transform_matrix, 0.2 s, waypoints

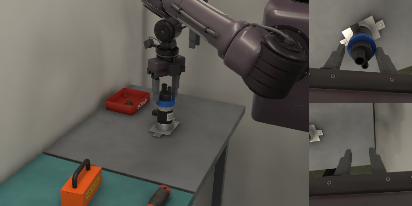R 443 -366 221, 0 0 -100, 0 -100 0, 34. L 445 -131 116, 0 0 -100, -50 -87 0, 61. Base. Camera -57 1058 668, 38 -83 -41, -91 -42 3
right matrix: 1.000 -0.001 -0.001 0.443 -0.001 -1.000 0.001 -0.366 -0.001 -0.001 -1.000 0.221; gripper: 0.034
left matrix: 0.867 -0.498 0.002 0.445 -0.498 -0.867 0.004 -0.131 0.000 -0.004 -1.000 0.116; gripper: 0.061
base: 0.000 0.000 0.000

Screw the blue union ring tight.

right matrix: 1.000 -0.001 -0.001 0.443 -0.001 -1.000 0.002 -0.366 -0.001 -0.002 -1.000 0.221
left matrix: 0.866 -0.500 0.001 0.444 -0.500 -0.866 0.002 -0.132 0.000 -0.002 -1.000 0.115; gripper: 0.070
